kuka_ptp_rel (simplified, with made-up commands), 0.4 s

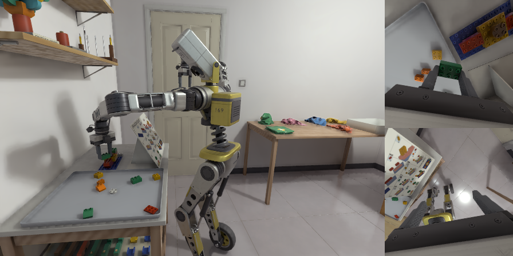R joints 148 46 -112 104 -47 103 -125, 345 -205 466, 0 0 -100, 0 -100 0, 110. L joints 92 71 -110 93 -90 72 19, 425 417 115, -1 -1 -100, -3 -100 1, 46. Torso joints 421. Base. Camera -447 936 503, 52 -82 -25, -84 -54 1

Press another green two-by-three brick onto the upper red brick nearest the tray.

L: PTP_REL {A1 -3.24, A2 -9.46, A3 1.69, A4 -7.25, A5 1.14, A6 -1.38, A7 31.21}
L: GRIP(36.3)
